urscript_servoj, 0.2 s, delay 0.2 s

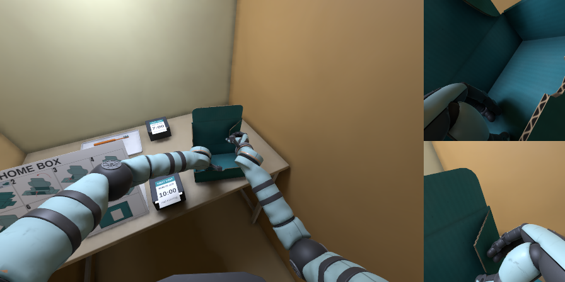R joints 28 5 -15 89 -6 -55 121, 629 -107 966, 70 57 -43, 63 -77 0, 28, tips 12 18 105, 17 58 105, 4 60 105. L joints 71 14 -88 53 54 -51 84, 590 0 814, 2 0 -100, -99 16 -2, 25, tips 11 -22 103, 18 -59 105, 3 -59 104. Torso joints 306. Base. Head -2 40. Camera 105 -4 1440, 73 -3 -69, -3 -100 0
servoj([0.4959, 0.0897, -0.2610, 1.5453, -0.1056, -0.9514, 2.1200]) # right
rq_move(166) # right
set_thumb([0.012, 0.018, 0.105]) # right
set_index([0.017, 0.058, 0.105]) # right
set_middle([0.004, 0.060, 0.105]) # right
servoj([1.2444, 0.2522, -1.5386, 0.9228, 0.9387, -0.8844, 1.4601]) # left
rq_move(177) # left
set_thumb([0.011, -0.022, 0.103]) # left
set_index([0.018, -0.059, 0.105]) # left
set_middle([0.003, -0.059, 0.104]) # left
set_torso([0.306])
set_base([0.000, 0.000, 0.0000])
set_head([-0.0340, 0.6954])

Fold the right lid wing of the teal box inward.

servoj([0.6318, 0.1293, -0.3475, 1.3622, -0.1663, -0.9258, 2.3242]) # right
rq_move(165) # right
set_thumb([0.013, 0.018, 0.105]) # right
set_index([0.019, 0.058, 0.106]) # right
set_middle([0.003, 0.060, 0.105]) # right
servoj([1.2263, 0.2184, -1.5509, 0.8556, 0.9251, -0.8460, 1.4356]) # left
rq_move(187) # left
set_thumb([0.013, -0.024, 0.104]) # left
set_index([0.017, -0.057, 0.105]) # left
set_middle([0.003, -0.058, 0.104]) # left
set_base([0.000, 0.000, 0.0002])
